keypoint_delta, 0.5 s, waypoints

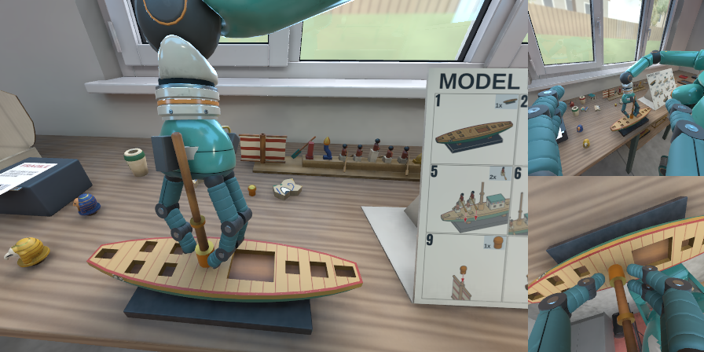R -73 204 161, 2 95 -32, 93 -13 -33, 28, tips 0 -23 145, 12 22 146, -12 22 146. L -391 -143 -50, 63 11 77, 77 1 -64, 126, tips 0 75 145, 12 -74 147, -12 -74 147. Base. Head -20 33. Camera 290, 0 55 84, 100 0 0

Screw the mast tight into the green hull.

R500500500513498495486502505t500508500i500492500m500493500 L500500500500501500500501500 B500500500
